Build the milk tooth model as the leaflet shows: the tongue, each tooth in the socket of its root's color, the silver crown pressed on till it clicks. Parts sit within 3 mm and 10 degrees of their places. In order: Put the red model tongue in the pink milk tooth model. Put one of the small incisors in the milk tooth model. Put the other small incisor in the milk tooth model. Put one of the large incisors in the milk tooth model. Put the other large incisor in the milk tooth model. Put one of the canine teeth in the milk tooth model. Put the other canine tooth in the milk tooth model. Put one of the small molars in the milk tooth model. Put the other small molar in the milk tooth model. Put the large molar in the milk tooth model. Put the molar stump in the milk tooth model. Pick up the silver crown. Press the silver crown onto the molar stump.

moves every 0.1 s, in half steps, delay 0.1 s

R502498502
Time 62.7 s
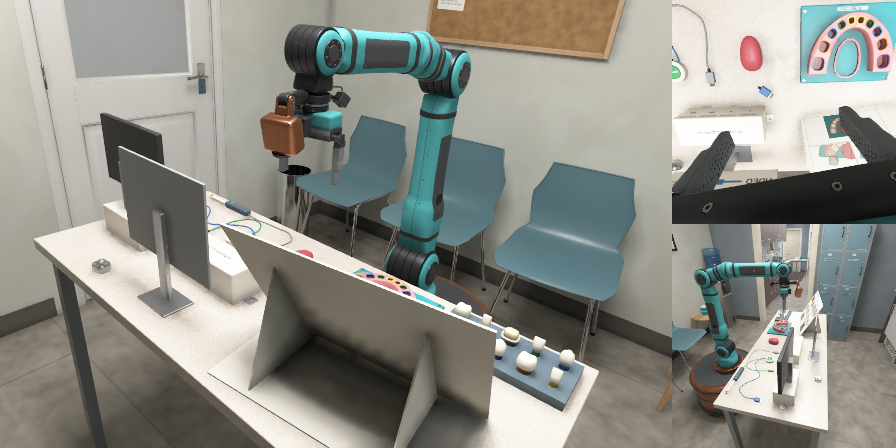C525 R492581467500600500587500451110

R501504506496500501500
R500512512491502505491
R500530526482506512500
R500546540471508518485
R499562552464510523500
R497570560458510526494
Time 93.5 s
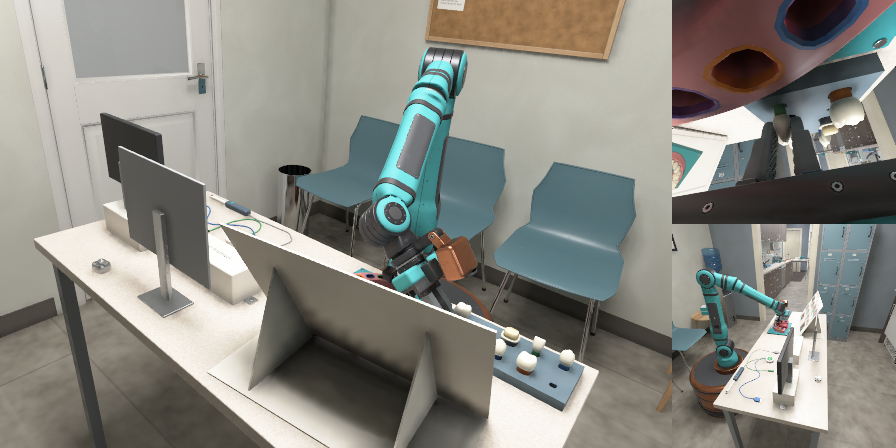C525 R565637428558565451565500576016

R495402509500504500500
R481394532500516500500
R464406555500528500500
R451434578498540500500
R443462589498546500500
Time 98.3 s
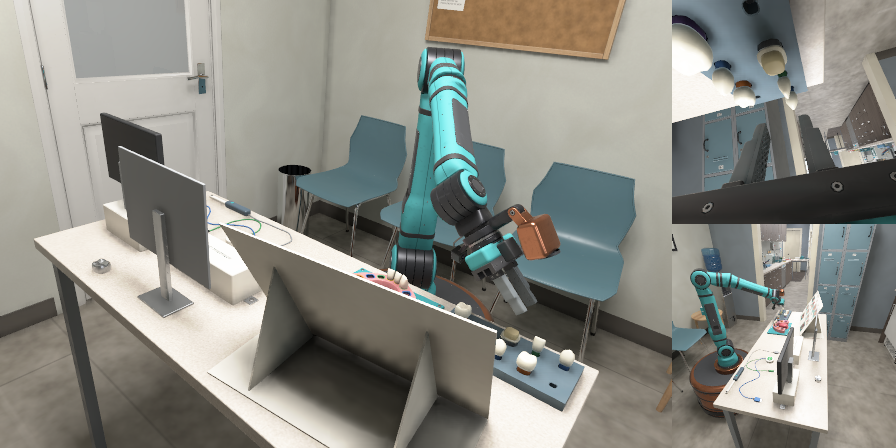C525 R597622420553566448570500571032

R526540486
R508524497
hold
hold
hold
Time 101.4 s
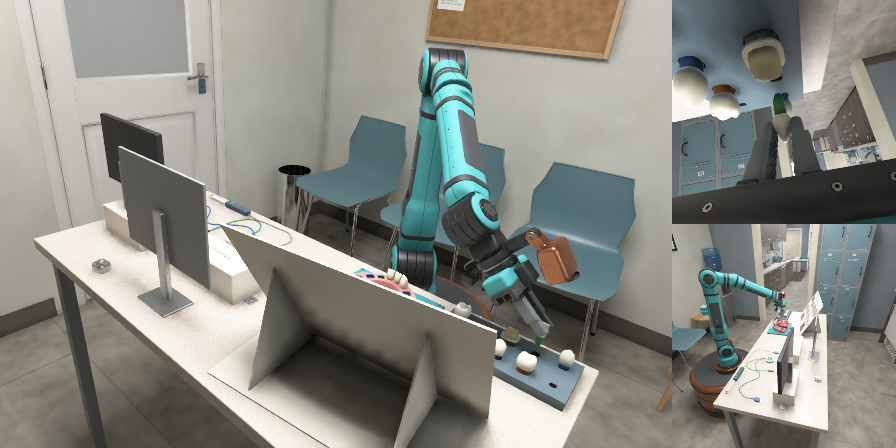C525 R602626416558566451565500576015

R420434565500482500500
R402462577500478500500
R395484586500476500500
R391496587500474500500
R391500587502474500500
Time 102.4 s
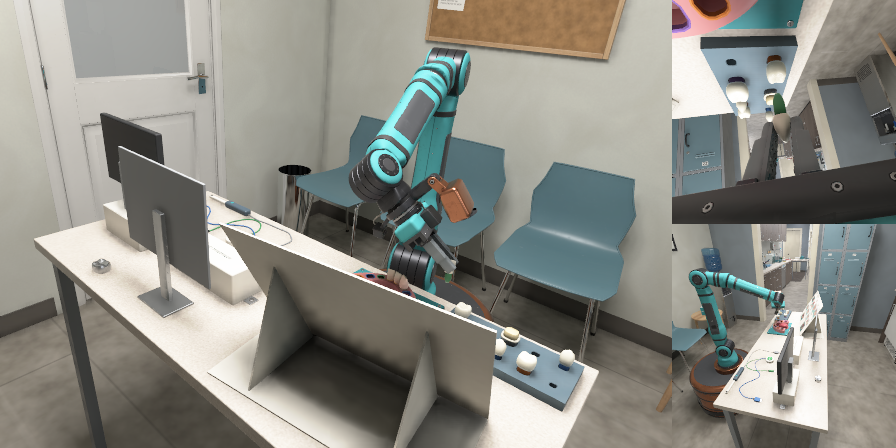C525 R563615447570565471538500592015

R391500587500474502500
R393504586500474500500
R400522581502476500500
R413542570502478500500
R441554548
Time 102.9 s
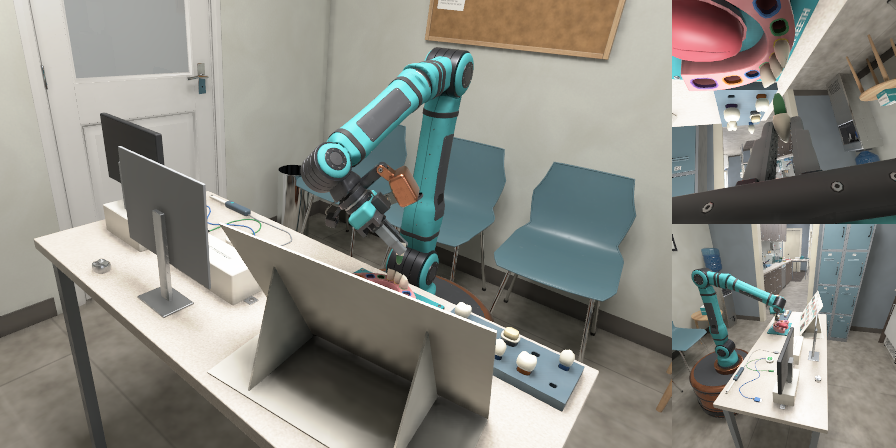C525 R542617463574565483522501597015

R470552528
R490536511
R499518504
hold
hold
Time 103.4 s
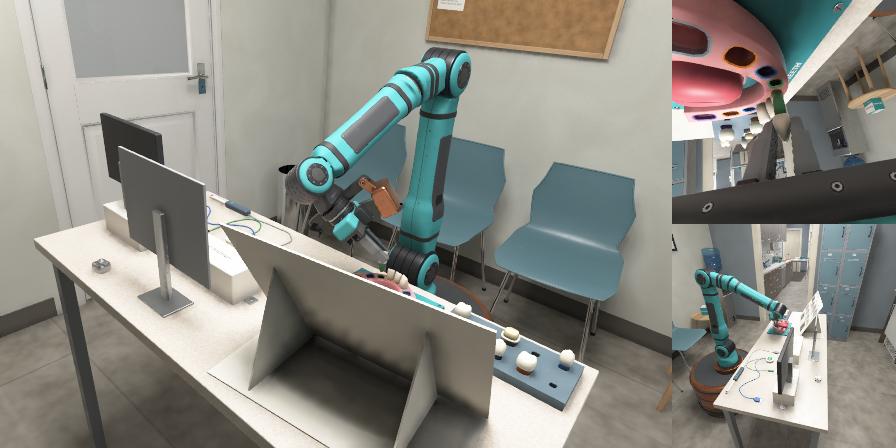C525 R536625468574565487518500598015

hold
hold
hold
R502500500
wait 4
R502508502
R504520503
R504534501
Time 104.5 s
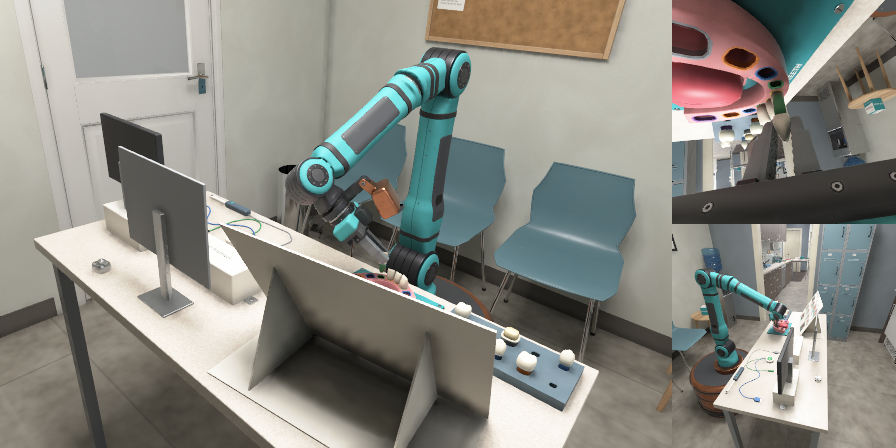C525 R536625468574566487518500598015

R504538501
R502538500
R502534502
R502524502
hold
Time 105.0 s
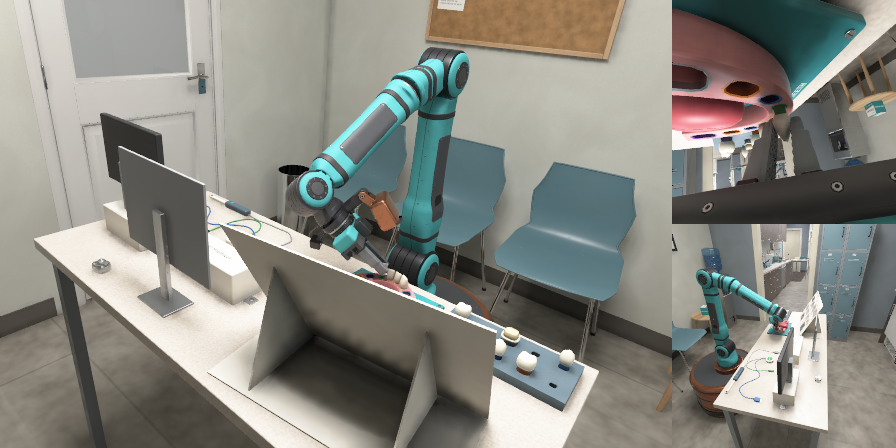C525 R536633468574566487518500598015

hold
hold
R502500500500498500511
hold
hold
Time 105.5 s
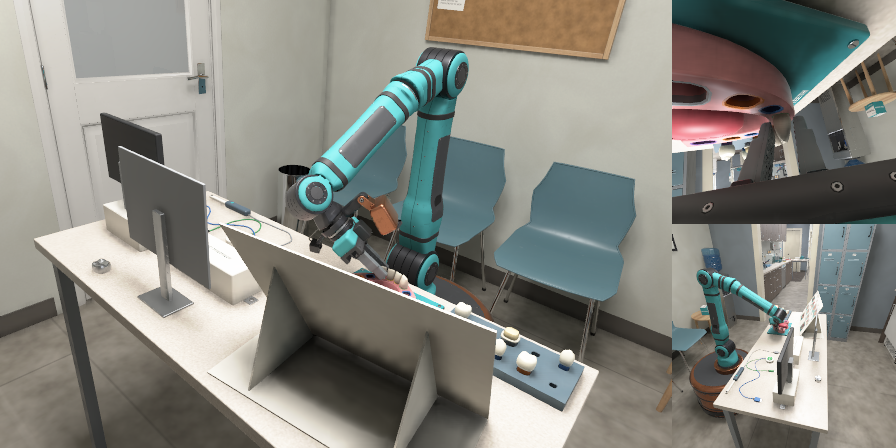C525 R536634468575565487517500599026

hold
R502488502
R502474502
R509450493500502500500
R519424478500506500500
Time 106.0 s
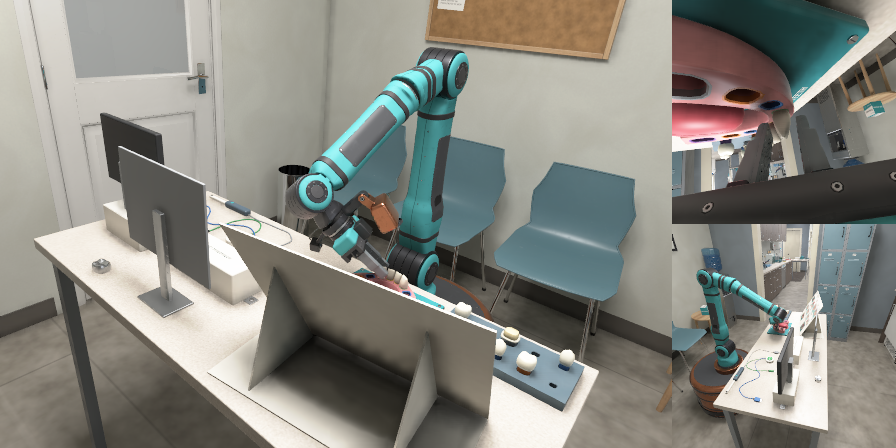C525 R536632468575565487517500599026

R541420455500514500500
R563438428500520500500
R584464409500526500503
R592484396498528498500
R594494392498530498500
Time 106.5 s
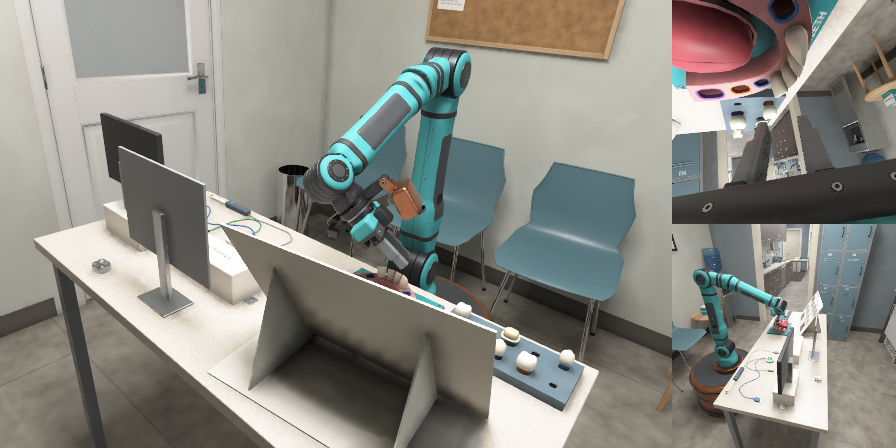C525 R547621456572566480528499596029

R594496392498532498500
R596498392498532498500
R596498392498532498500
R596498392496532497504
R594498392496532499500
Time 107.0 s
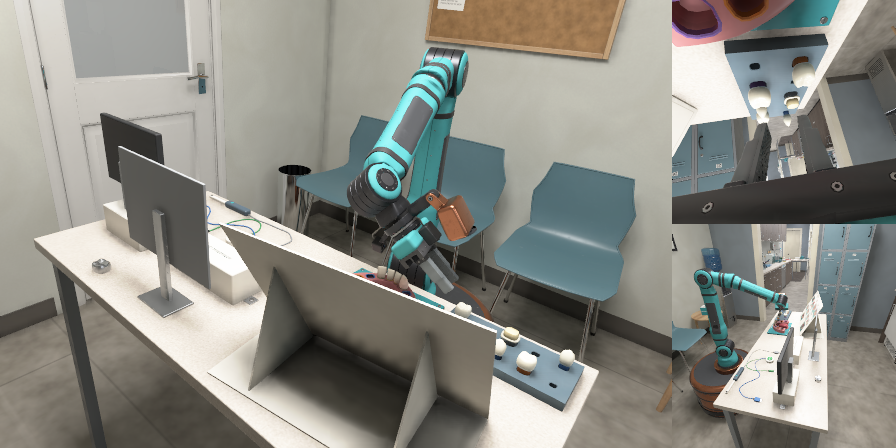C525 R566620434567565465547499588029

R592508396496530499500
R586526403498528500500
R570542421498524498500
R544550450
R521542477
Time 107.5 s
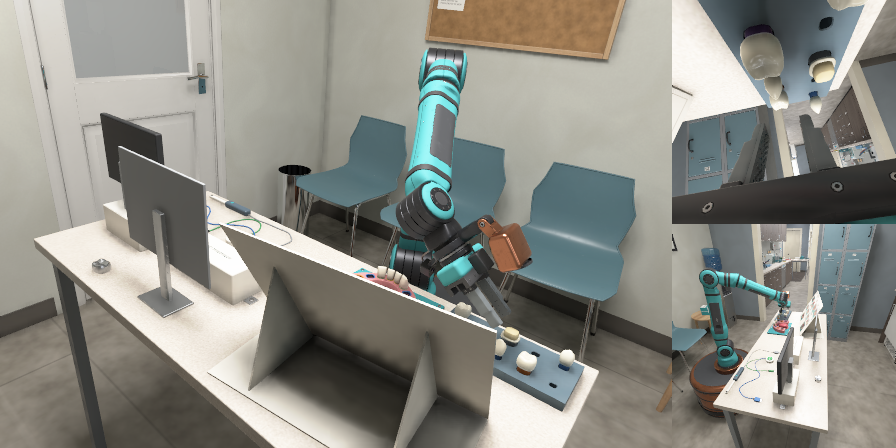C525 R583625414559565452563499578033

R507526495498504500500
hold
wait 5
R498496502
hold
hold
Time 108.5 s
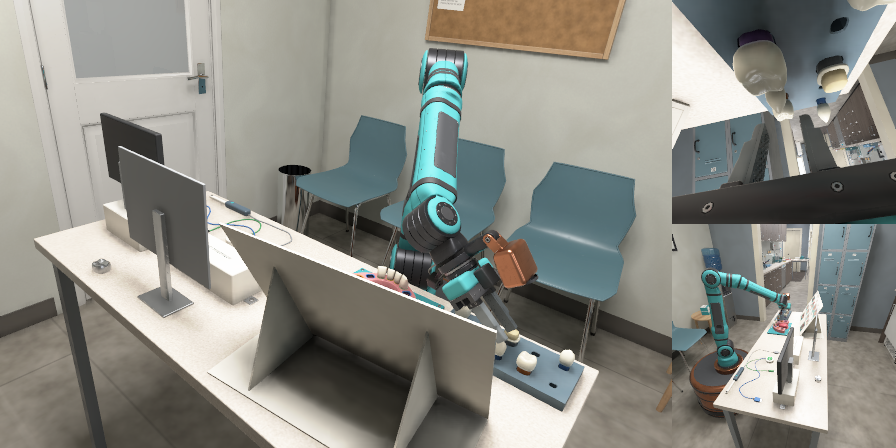C525 R584629412558564450565500576033

R498506502
R498516502
R498528502
R498532502
R498532502
R498530502
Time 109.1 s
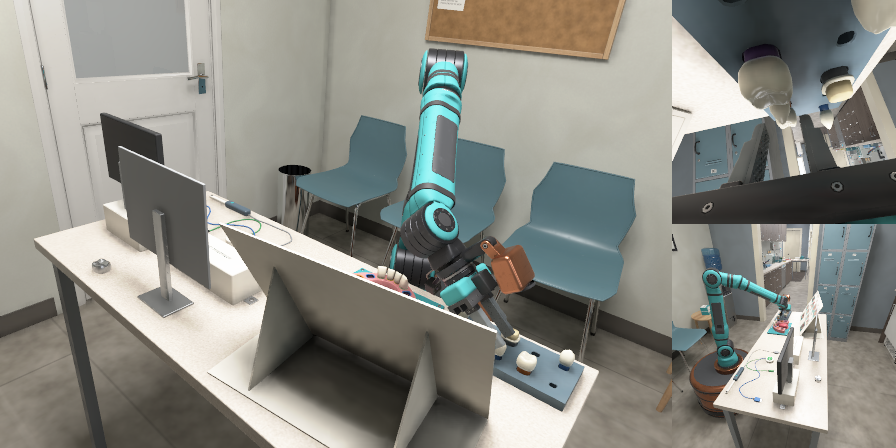C525 R584633412558564450565500576033

hold
R500510502
hold
R500498502500500500467
hold
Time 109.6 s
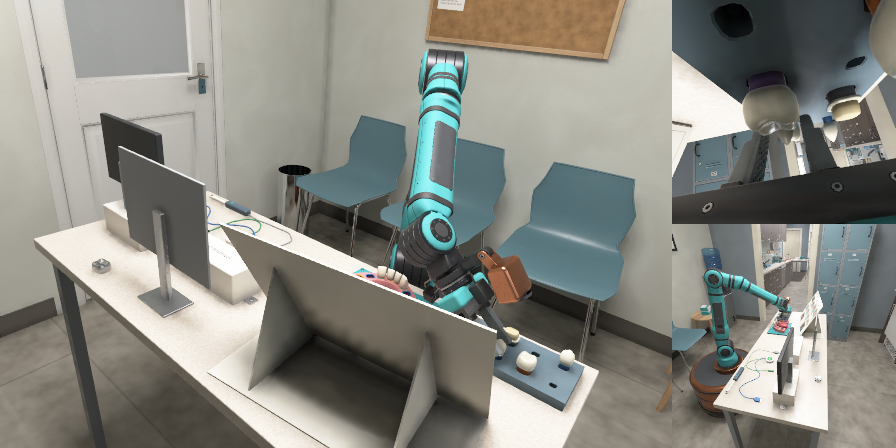C525 R584637412558564450565500576033

hold
hold
hold
hold
R500480502
R500460502
